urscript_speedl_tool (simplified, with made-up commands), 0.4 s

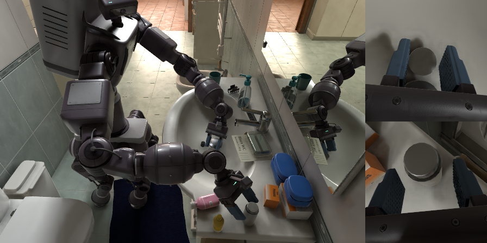R 189 663 363, 58 62 -54, -68 0 -73, 64. L 137 801 749, -32 69 -65, -89 1 45, 40. Camera 1557, 0 65 76, 100 1 0

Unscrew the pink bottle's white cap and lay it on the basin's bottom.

right: speedl(in_tool([0.045, 0.012, -0.116, 0.13, -0.29, -0.36]), a=5)
right: rq_move(82)
left: speedl(in_tool([0.102, 0.100, -0.119, 0.08, -0.35, 0.38]), a=5)
left: rq_move(146)
